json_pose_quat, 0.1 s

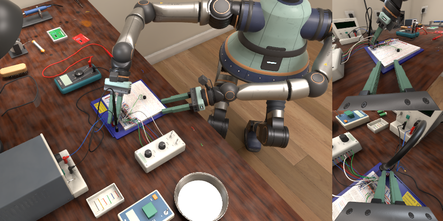R 527 -537 34, 66 -3 -75, -4 -100 1, 10. L 417 -379 20, 22 -94 -28, -97 -23 0, 36. Camera 1093 -276 817, -63 -9 -77, -17 98 2
{"right": {"position": [0.527, -0.537, 0.034], "rotation": [0.011, 0.935, -0.019, 0.355], "gripper": 0.010}, "left": {"position": [0.417, -0.379, 0.020], "rotation": [0.374, 0.627, -0.496, 0.470], "gripper": 0.036}}

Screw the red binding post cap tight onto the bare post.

{"right": {"position": [0.527, -0.538, 0.032], "rotation": [0.007, 0.935, -0.021, 0.354], "gripper": 0.025}, "left": {"position": [0.419, -0.377, 0.006], "rotation": [0.364, 0.641, -0.499, 0.457]}}
